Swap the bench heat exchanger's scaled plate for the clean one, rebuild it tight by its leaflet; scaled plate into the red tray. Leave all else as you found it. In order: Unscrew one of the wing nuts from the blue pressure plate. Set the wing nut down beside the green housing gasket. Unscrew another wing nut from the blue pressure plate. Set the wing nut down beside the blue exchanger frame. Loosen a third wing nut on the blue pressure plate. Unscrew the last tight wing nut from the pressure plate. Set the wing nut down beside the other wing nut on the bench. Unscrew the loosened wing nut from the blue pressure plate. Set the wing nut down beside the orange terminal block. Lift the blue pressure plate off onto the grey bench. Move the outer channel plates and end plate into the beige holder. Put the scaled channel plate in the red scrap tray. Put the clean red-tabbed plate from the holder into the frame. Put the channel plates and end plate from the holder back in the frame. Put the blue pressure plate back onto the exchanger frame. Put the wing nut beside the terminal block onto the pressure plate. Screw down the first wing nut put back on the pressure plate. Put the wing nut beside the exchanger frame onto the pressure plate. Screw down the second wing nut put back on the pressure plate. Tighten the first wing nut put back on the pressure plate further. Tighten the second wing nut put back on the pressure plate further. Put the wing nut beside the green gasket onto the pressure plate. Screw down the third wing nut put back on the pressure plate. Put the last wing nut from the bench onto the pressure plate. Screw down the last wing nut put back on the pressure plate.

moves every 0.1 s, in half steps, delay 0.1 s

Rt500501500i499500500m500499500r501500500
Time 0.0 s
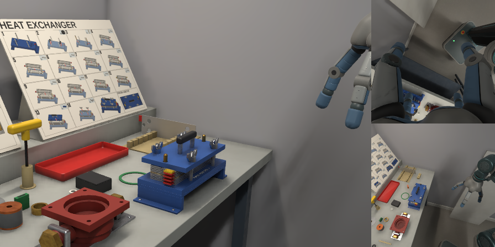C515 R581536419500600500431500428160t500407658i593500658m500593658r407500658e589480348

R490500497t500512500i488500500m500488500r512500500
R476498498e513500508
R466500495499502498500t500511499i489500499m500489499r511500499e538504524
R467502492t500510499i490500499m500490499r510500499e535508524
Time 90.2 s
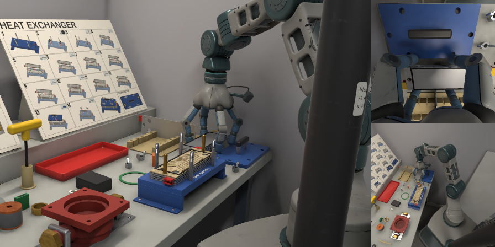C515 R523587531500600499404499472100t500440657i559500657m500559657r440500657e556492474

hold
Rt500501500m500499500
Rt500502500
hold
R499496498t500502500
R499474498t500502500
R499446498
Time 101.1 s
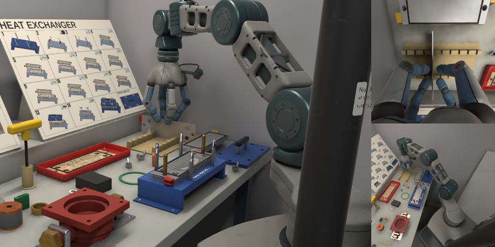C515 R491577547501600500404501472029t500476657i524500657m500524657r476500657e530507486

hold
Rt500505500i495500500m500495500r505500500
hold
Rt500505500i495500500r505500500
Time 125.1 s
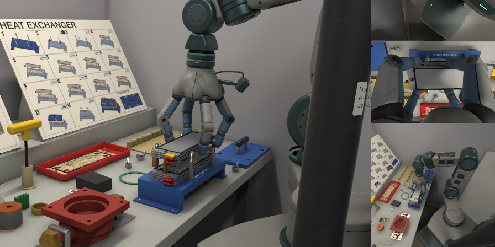C515 R510570471499600497404498472082t500450657i550500657m500551657r449500657e571480441

R502532499i484502497m497482496r517502497
R500528500i483502496m497482496r517502497
R500516500t500508499i486501497m498485497r514502497
R500506500t500503500i494501499m499494499r506501499
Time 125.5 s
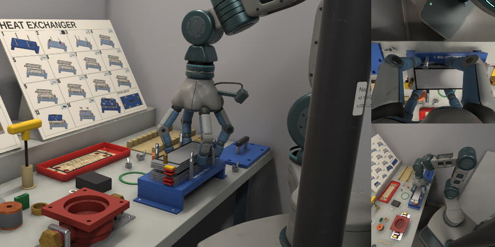C515 R510575471499600497404498472082t500450657i550500657m500551657r449500657e569480442

Rt500499500i501500500m500501500r499500500
Rt500497500i503500500m500503500r497500500
Rt500495500i505500500m500504500r495500500
Rt500492500i508500500m500507500r492500500
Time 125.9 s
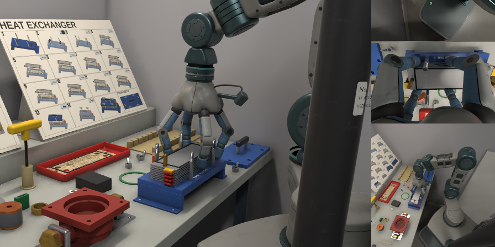C515 R510576471499600498404498472087t500447657i552500657m500554657r447500657e569480442

Rt500492500i508500500m500507500r492500500
Rt500496500i505500500m500504500r496500500
Ri501500500m500501500r500500501
Rt500501500
Rr501500500
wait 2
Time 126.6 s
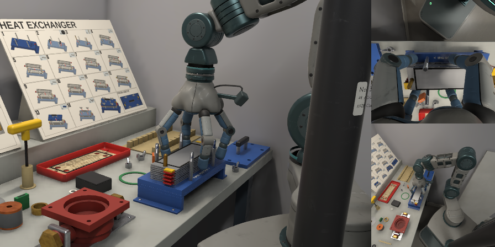C515 R510576471498600497404498472100t500440657i559500657m500559657r441500658e569480442

R500476500
R500450500
R500432500
R505432506t500506500i494500500m500494500r506500500
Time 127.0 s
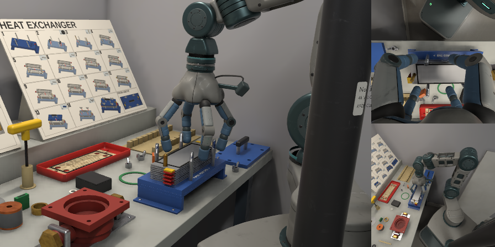C515 R510569471498600497404498472100t500441657i559500657m500559657r441500657e571480441

R529448543t500512500i488500500m500488500r512500500
R557468585502500499500t500512500i488500500m500488500r512500500e513500508
R576486610t500512500i488500500m500488500r512500500
R581496617502500499500t500512500i488500500m500488500r512500500
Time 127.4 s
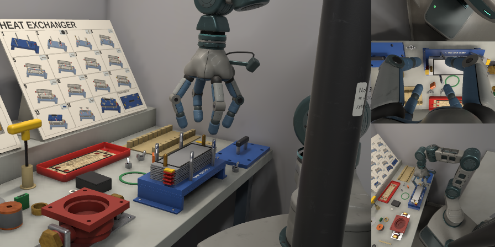C515 R518560483499600498404498472078t500452657i549500658m500549657r452500657e574480440

R579502618t500512500i488500500m500488500r512500500
R579504618503500498500t500512500i488500500m500488500r512500500
R581514617t500501500i495500500m500495500r504500500
R574528607t500507498i489500497m500489497r510500497
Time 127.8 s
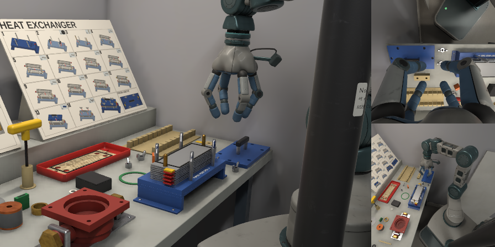C515 R534560507499600498404499471050t500467657i535500658m500536657r465500657e573481447

R551550577503502498500t500504500i495500500m500496500r504500500
R527562540t500504500m500496500
R508544514504500499500t500503499i494500498m500494498r505500498
R502518503t500513495i480500492m500479492r520500492
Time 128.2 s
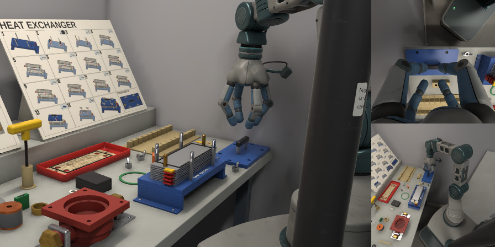C515 R544570521500600498404500472041t500470657i529500657m500530657r470500657e572484458

Rt500503499i495500498m500495498r505500498
Rt500506498i490500496m500491497r510500497
R497504500t500492504i512500505m500512505r489500505
R498524501t500494503
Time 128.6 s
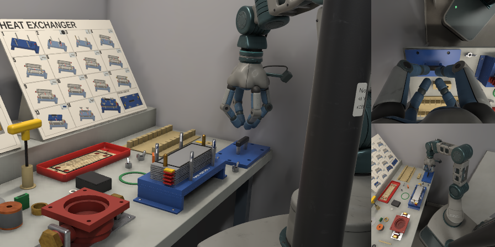C515 R544571521500600500404500472022t500477654i518500653m500518653r481500653e572484458

R498546501
R500552500
R500544500502500499500t500499500
R500526497
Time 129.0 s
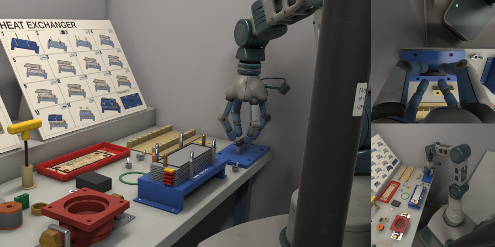C515 R544580521500600500404500472039t500471657i529500657m500529657r471500657e571485461

hold
R500500500
hold
Rt500506500i494500500m500495500r505500500
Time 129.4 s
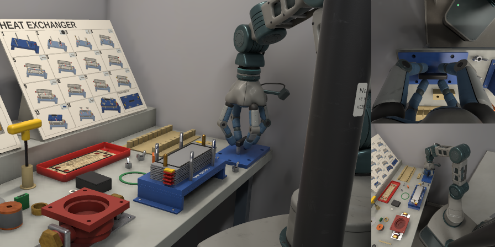C515 R544582521500600501404501472040t500470657i529500657m500529657r471500657e570485462

Rt500503500i498500500m500498500r502500500
Rt500506498i490500497m500491497r509500497
Rt500505500i495500500m500495500r505500500
hold
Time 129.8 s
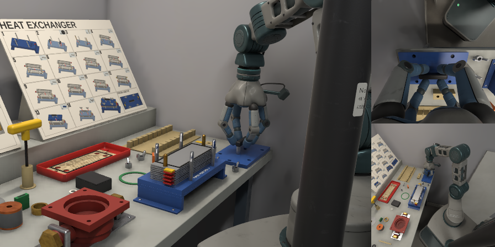C515 R543582521500600501404501472029t500476657i523500656m500524656r476500656e570485462

Ri503500501m500498501
Rt500501499i497500499m500498499r502500499
Rt500506497i488500495m500490495r511500495
Rt500512493i480500490m500482490r518500490
Rt500511494i483500491m500483491r517500491
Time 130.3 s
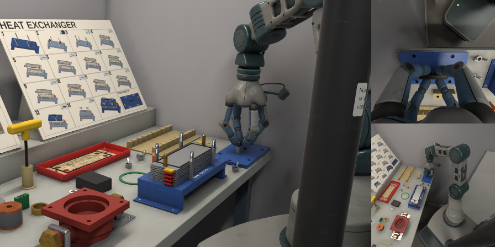C515 R543582521500600500404501472022t500480656i520500657m500521656r479500656e570485462

hold
R500496500t500509496i485500492
R500492500
R500482500
R500472500t500510495i483500491m500483491r517500491
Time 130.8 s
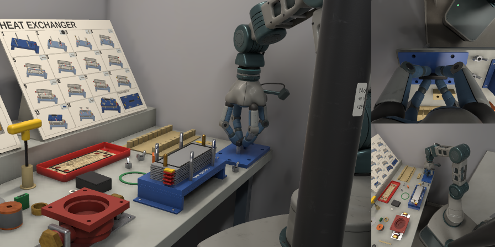C515 R544581521500600500404500472020t500481656i519500656m500520656r480500656e570485462

R500460500t500511494i482500490m500482490r519500490
R500452500t500511495
R500464500
hold
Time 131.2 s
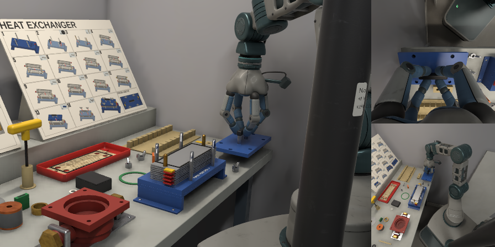C515 R544574521500600501404500472020t500481656i519500656m500520655r480500656e571484459

R500496500
hold
R499492498
R499470498
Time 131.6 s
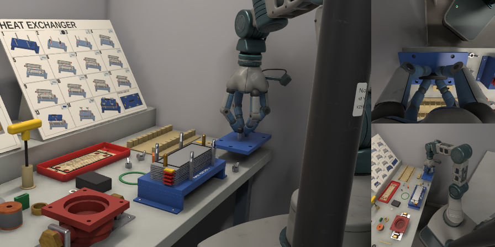C515 R544573521500600500404501472020t500481656i519500656m500520655r480500656e571484459

R496440495
R490414483
R479404468
R461424444
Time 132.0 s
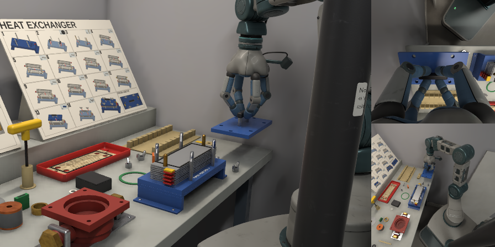C515 R542560519500600501404500472020t500481656i519500656m500520655r480500656e572483455

R446452420
R439478406e512492456
R436490403
R436498403
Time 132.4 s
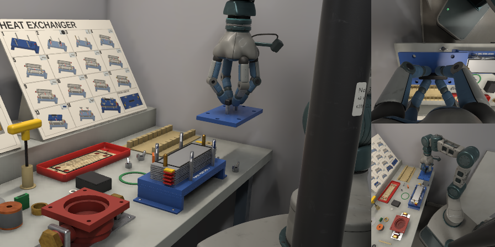C515 R531551502501600501404501472020t500481656i519500656m500520655r480500656e573481445

R433500403m499482491
R433500403m499482491
R436498403m499482491
R435498404m499482491
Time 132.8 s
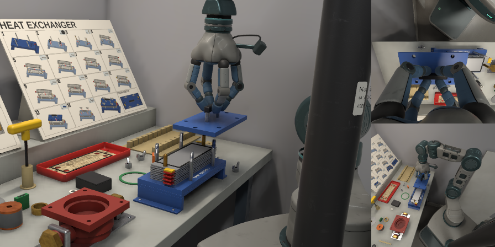C515 R518552482501600501404501472020t500481656i519500656m500520656r480500656e576480439

R437500407m499482490
R451508427m498482490
R468514449497500502500m498482490
R484510475m498482490
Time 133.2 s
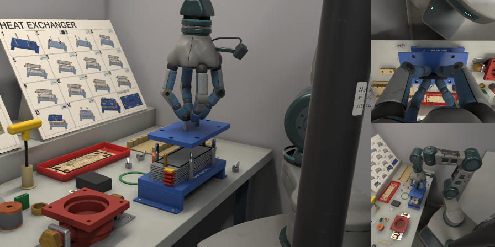C515 R507553465501600501404501472020t500481656i519500656m500520656r480500656e574481439

R494502492i482500491m498482490
Rm498482490
Rm498482490
Rm498482490
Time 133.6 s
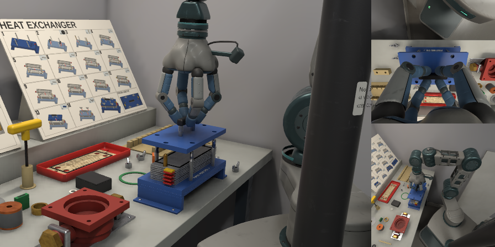C515 R505554463500600500404500472020t500481656i519500656m500520656r480500656e574481440

R500502500m498482490
R501508502m498482490
R503510500m498482490
R502510499m498482490
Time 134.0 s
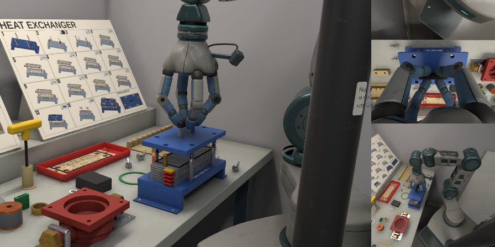C515 R506556463500600500404500472020t500481656i519500656m500520656r480500656e573481440

R500512500m498482490
R500516500m498482490
R500520500m498482490
R500524500m498482490
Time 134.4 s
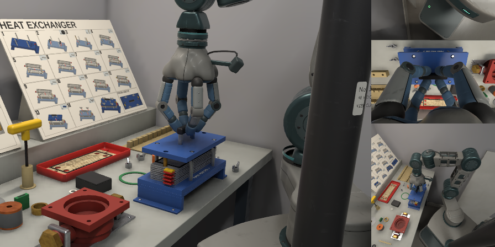C515 R506559463500600500404500472020t500481656i519500656m500520656r480500656e573481440

R500520500m498482490
R500514500t500508497i486500493m498486493r514500493
Rt500503499i495500498m499495498r505500498
Rt500499500i501500500m500501500r499500500
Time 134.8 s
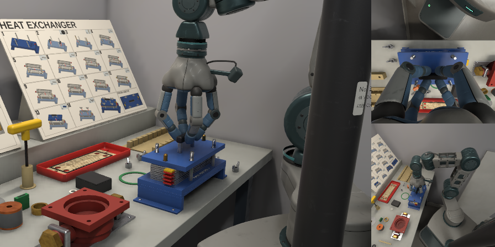C515 R506563463500600500404500472020t500481656i519500656m500520656r480500656e572481440

Rt500497500i503500500m500503500r497500500
Rt500495500i505500500m500505500r495500500
Rt500491500i509500500m500509500r491500500
Rt500491501i510500501m500509501r491500501
Rt500495501i506500501m500505501r495500501
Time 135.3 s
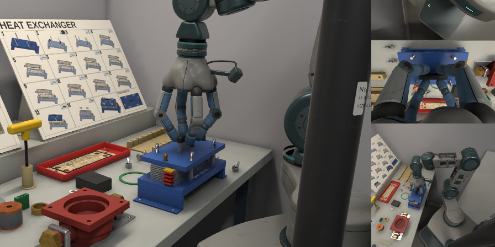C515 R506563463500600500404500472031t500475656i525500657m500525656r475500656e572481440

hold
hold
R500480500
R496462505t500504500i495500500m500496500r504500500
